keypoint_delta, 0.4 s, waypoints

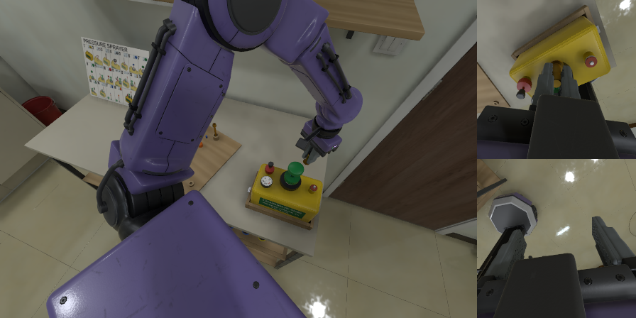R 652 282 -250, 0 100 0, 67 0 -74, 94. L 222 500 346, 0 100 0, 47 0 -88, 13. Base. Head 48 56. Camera 747, 0 83 56, 100 0 0

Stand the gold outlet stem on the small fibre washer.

R500500500 L525511437495499501505500495 B500500500
